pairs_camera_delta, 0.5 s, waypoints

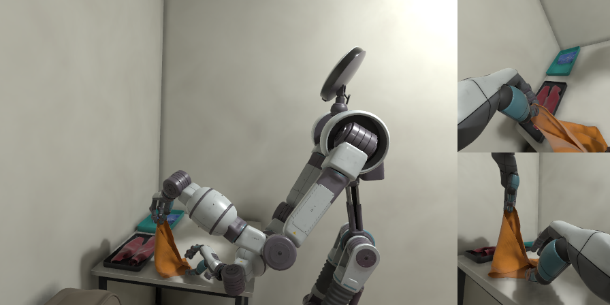R -167 467 1309, -75 44 49, -4 -77 64, 46, tips 21 25 153, 30 91 155, 6 91 155. L -293 287 1329, -18 94 28, 64 33 -70, 0, tips 22 -50 152, 30 -68 154, 6 -66 153. Base. Camera 704, 6 -99 -14

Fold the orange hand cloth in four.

R: position x=-8 y=-1 z=+9 rotation rx=+0.0 ry=+0.0 rz=-0.1 grip=-1 thumb thumb_x=+0 thumb_y=+0 thumb_z=+0 index index_x=+0 index_y=+0 index_z=+0 middle middle_x=+0 middle_y=+0 middle_z=+0 | L: position x=+0 y=+0 z=+0 thumb thumb_x=+2 thumb_y=-18 thumb_z=-7 index index_x=-1 index_y=+14 index_z=-6 middle middle_x=+0 middle_y=+3 middle_z=-2 | base forward=+0 left=+0 turn_left=+0.0
